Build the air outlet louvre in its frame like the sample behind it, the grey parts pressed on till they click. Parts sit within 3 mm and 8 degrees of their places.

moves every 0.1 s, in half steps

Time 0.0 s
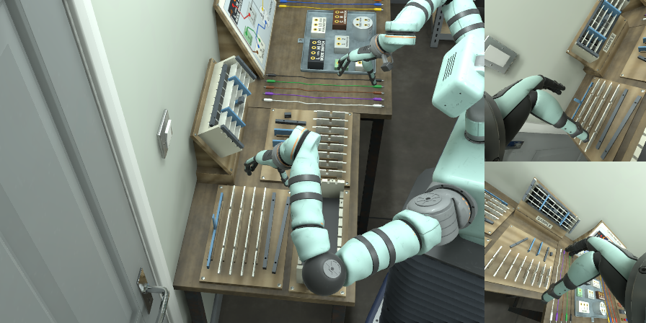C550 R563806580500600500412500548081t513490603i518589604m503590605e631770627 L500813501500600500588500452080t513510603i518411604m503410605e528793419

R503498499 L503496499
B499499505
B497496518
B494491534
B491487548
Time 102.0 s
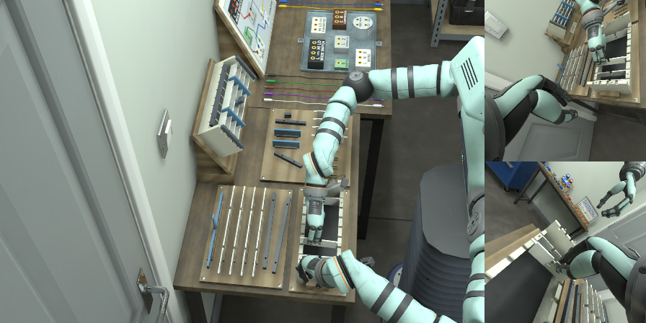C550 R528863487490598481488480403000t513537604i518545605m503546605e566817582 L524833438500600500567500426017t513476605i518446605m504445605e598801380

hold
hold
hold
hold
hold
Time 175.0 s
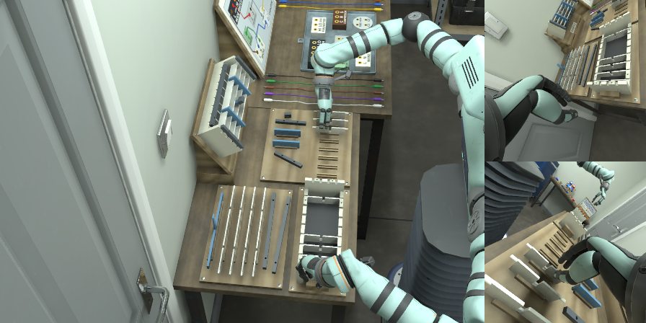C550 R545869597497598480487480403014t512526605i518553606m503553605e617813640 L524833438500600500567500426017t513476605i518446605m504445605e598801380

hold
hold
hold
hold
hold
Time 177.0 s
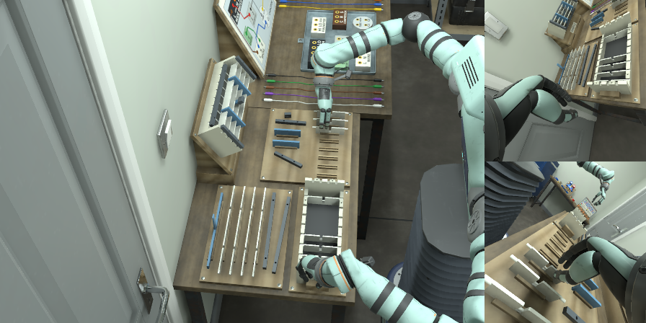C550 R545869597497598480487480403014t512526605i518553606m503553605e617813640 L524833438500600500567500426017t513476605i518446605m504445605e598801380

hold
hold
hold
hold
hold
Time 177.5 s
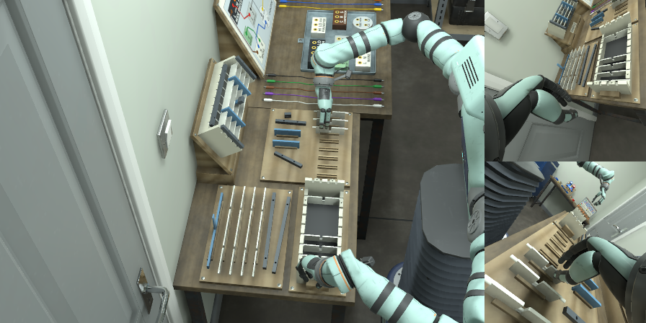C550 R545869597497598480487480403014t512526605i518553606m503553605e617813640 L524833438500600500567500426017t513476605i518446605m504445605e598801380

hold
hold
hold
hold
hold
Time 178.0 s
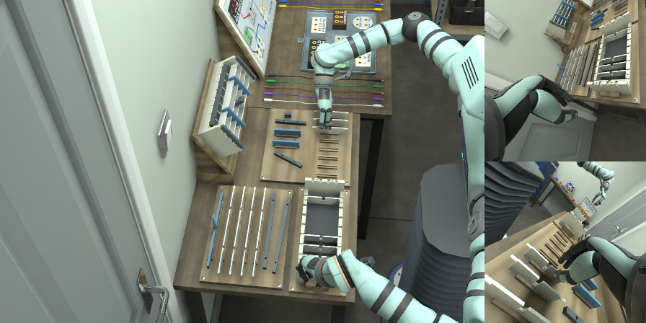C550 R545869597497598480487480403014t512526605i518553606m503553605e617813640 L524833438500600500567500426017t513476605i518446605m504445605e598801380

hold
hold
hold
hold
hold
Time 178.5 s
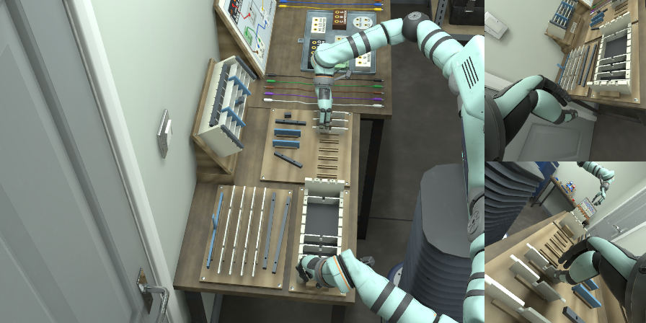C550 R545869597497598480487480403014t512526605i518553606m503553605e617813640 L524833438500600500567500426017t513476605i518446605m504445605e598801380

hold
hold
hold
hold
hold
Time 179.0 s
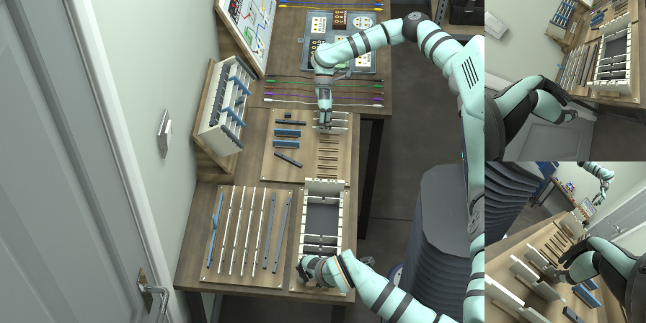C550 R545869597497598480487480403014t512526605i518553606m503553605e617813640 L524833438500600500567500426017t513476605i518446605m504445605e598801380

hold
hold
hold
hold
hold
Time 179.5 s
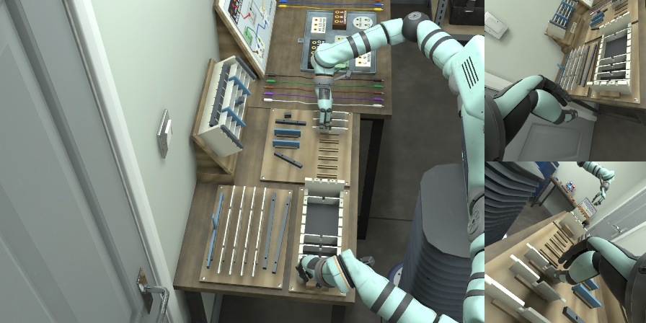C550 R545869597497598480487480403014t512526605i518553606m503553605e617813640 L524833438500600500567500426017t513476605i518446605m504445605e598801380

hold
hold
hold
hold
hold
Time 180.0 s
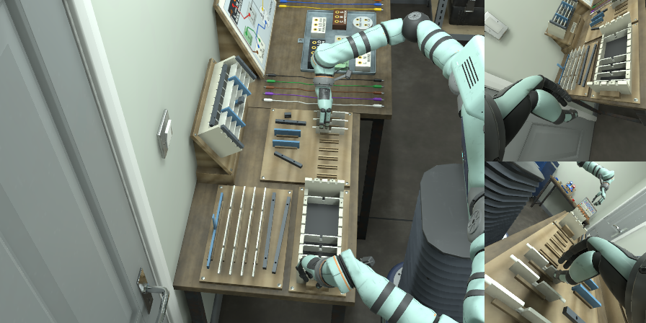C550 R545869597497598480487480403014t512526605i518553606m503553605e617813640 L524833438500600500567500426017t513476605i518446605m504445605e598801380

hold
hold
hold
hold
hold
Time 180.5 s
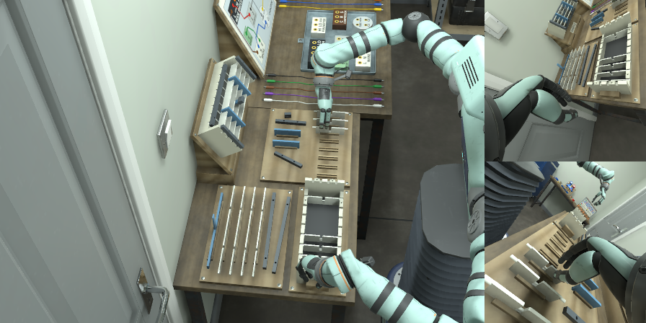C550 R545869597497598480487480403014t512526605i518553606m503553605e617813640 L524833438500600500567500426017t513476605i518446605m504445605e598801380

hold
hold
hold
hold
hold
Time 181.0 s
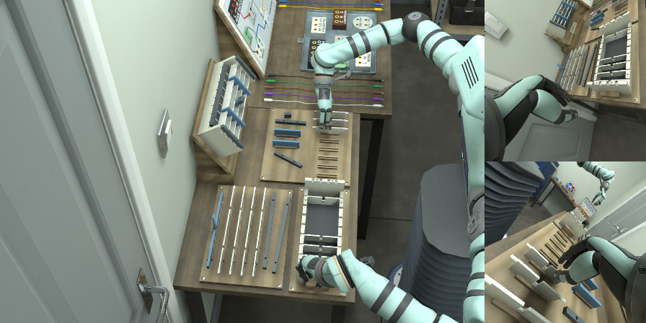C550 R545869597497598480487480403014t512526605i518553606m503553605e617813640 L524833438500600500567500426017t513476605i518446605m504445605e598801380

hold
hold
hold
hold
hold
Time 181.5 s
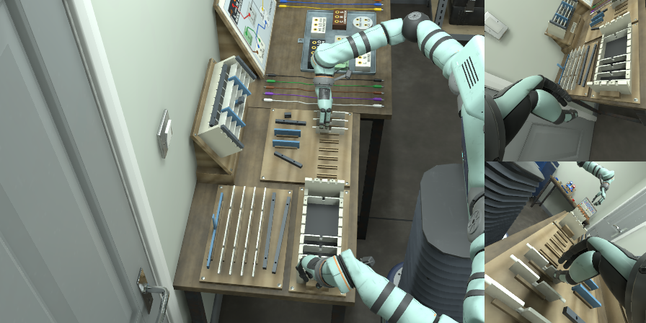C550 R545869597497598480487480403014t512526605i518553606m503553605e617813640 L524833438500600500567500426017t513476605i518446605m504445605e598801380

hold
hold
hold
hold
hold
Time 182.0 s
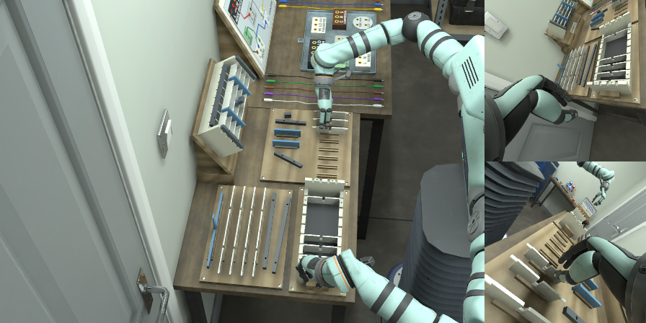C550 R545869597497598480487480403014t512526605i518553606m503553605e617813640 L524833438500600500567500426017t513476605i518446605m504445605e598801380

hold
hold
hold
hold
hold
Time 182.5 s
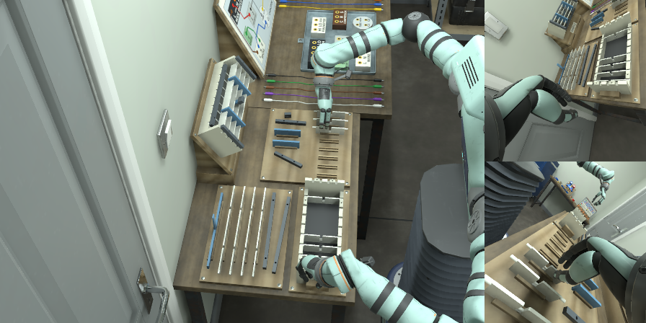C550 R545869597497598480487480403014t512526605i518553606m503553605e617813640 L524833438500600500567500426017t513476605i518446605m504445605e598801380

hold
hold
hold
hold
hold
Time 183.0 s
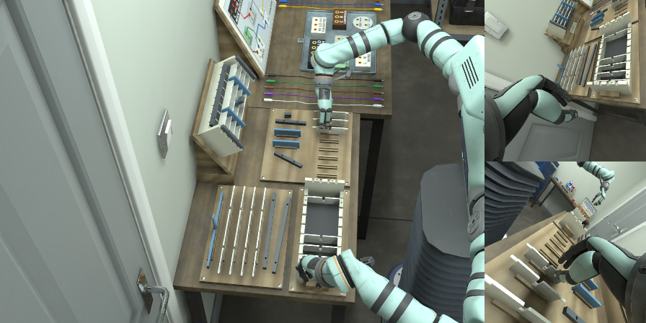C550 R545869597497598480487480403014t512526605i518553606m503553605e617813640 L524833438500600500567500426017t513476605i518446605m504445605e598801380

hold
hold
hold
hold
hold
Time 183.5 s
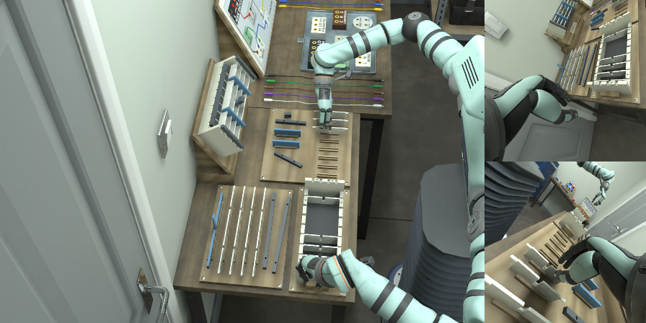C550 R545869597497598480487480403014t512526605i518553606m503553605e617813640 L524833438500600500567500426017t513476605i518446605m504445605e598801380

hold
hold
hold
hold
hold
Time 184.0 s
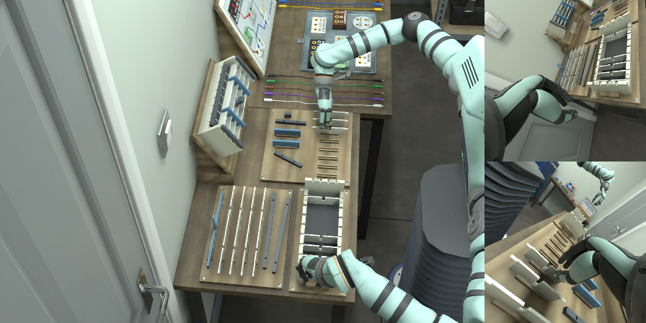C550 R545869597497598480487480403014t512526605i518553606m503553605e617813640 L524833438500600500567500426017t513476605i518446605m504445605e598801380

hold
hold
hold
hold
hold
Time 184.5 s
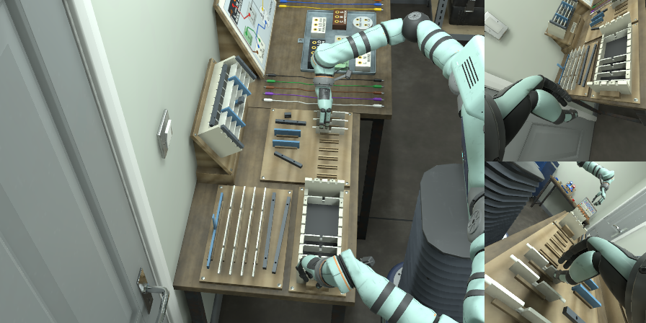C550 R545869597497598480487480403014t512526605i518553606m503553605e617813640 L524833438500600500567500426017t513476605i518446605m504445605e598801380

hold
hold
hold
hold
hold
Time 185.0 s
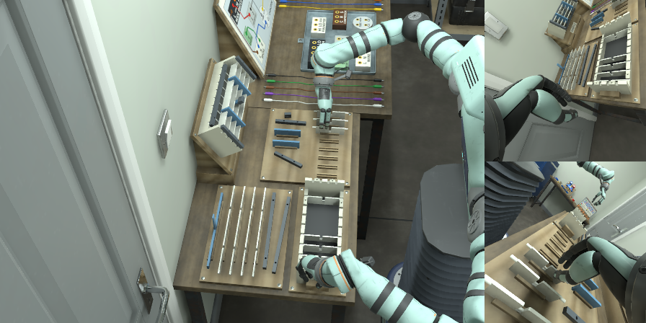C550 R545869597497598480487480403014t512526605i518553606m503553605e617813640 L524833438500600500567500426017t513476605i518446605m504445605e598801380

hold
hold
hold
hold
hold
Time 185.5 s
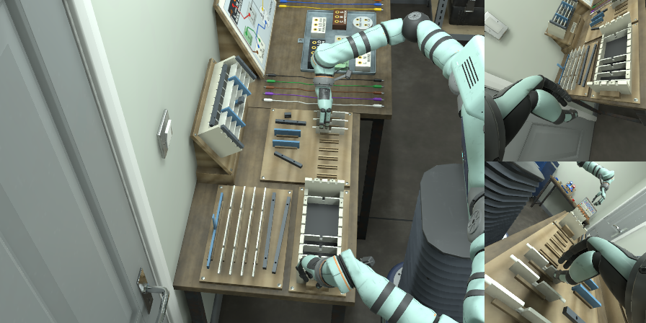C550 R545869597497598480487480403014t512526605i518553606m503553605e617813640 L524833438500600500567500426017t513476605i518446605m504445605e598801380

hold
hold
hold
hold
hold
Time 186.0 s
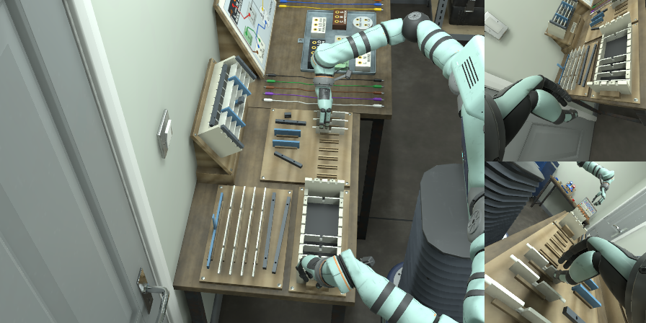C550 R545869597497598480487480403014t512526605i518553606m503553605e617813640 L524833438500600500567500426017t513476605i518446605m504445605e598801380

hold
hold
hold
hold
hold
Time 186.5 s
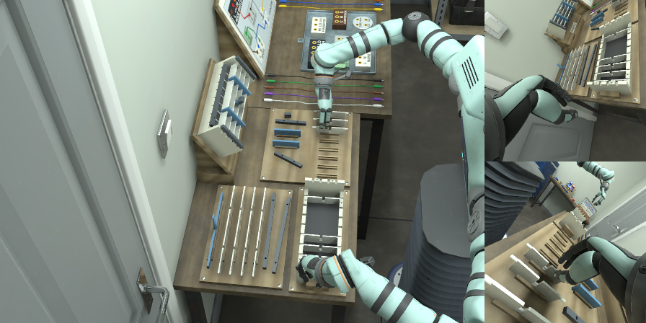C550 R545869597497598480487480403014t512526605i518553606m503553605e617813640 L524833438500600500567500426017t513476605i518446605m504445605e598801380

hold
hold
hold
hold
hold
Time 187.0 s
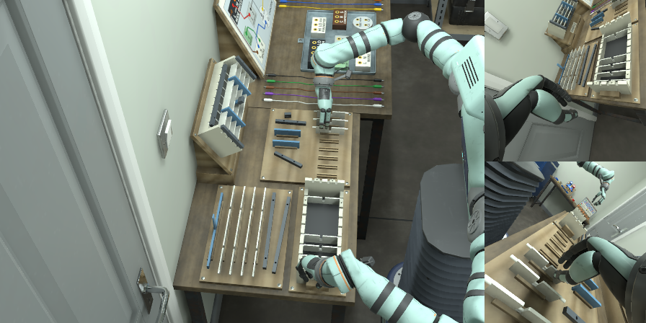C550 R545869597497598480487480403014t512526605i518553606m503553605e617813640 L524833438500600500567500426017t513476605i518446605m504445605e598801380

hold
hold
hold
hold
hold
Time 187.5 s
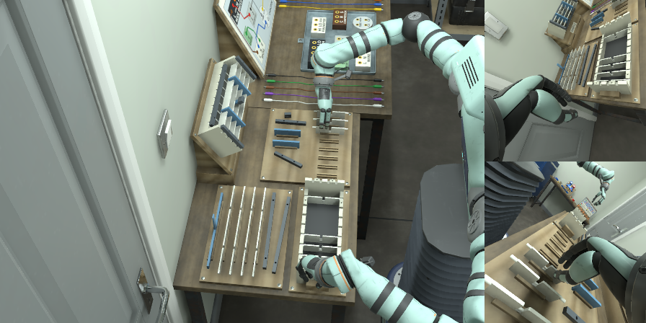C550 R545869597497598480487480403014t512526605i518553606m503553605e617813640 L524833438500600500567500426017t513476605i518446605m504445605e598801380

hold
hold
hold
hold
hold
